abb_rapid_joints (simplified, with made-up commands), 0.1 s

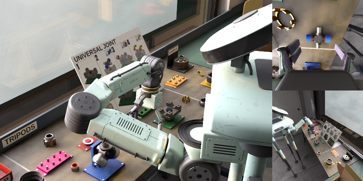R joints -4 108 79 121 -112 -97 -7, 433 -313 62, 5 12 -99, -93 37 0, 104. Torso joints 618. Base. Camera 236 847 876, 17 -86 -49, -98 -20 0
MoveAbsJ [-3.9,108.1,78.9,121.3,-112.0,-97.0,-7.4], v10, fine, tool0;
g_MoveTo 104.0;
Set_torso [618.3];
Set_base [0.0,0.0,0.0];

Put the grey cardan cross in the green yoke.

MoveAbsJ [-3.4,107.3,80.8,122.0,-110.1,-95.7,-6.6], v150, fine, tool0;
Set_base [-0.1,-0.1,0.0];
